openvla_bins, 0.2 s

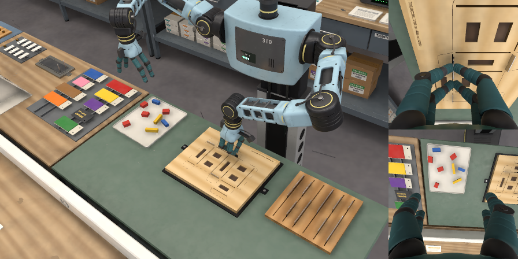R -220 -216 1488, 11 73 68, 81 34 -49, 112, tips 19 -66 131, 19 66 131, -19 66 131, -19 -66 131. L 137 73 1481, 2 68 73, -65 56 -51, 0, tips 19 6 130, 19 -5 130, -19 -4 130, -19 5 131. Base. Camera 1124, -10 -73 -68

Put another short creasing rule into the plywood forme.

128 128 128 128 128 128 255 128 128 128 128 128 128 128 128 128 128 128 128 128 129 130 128 128 128 0 128 128 128 128 128 128 128 128 128 128 128 128 128 128 128
